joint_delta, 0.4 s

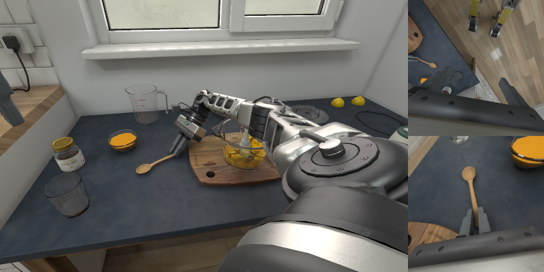R joints 54 58 -55 42 -61 85 -102, 488 -447 17, 18 66 -73, 97 -26 0, 11. L joints 129 7 -87 83 128 -101 81, 340 -38 372, 0 0 -100, 0 100 0, 110. Torso joints 330. Camera 92 -71 460, 48 -66 -57, -81 -59 0

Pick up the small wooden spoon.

R497547505603502468587489 L500501500501500500501500
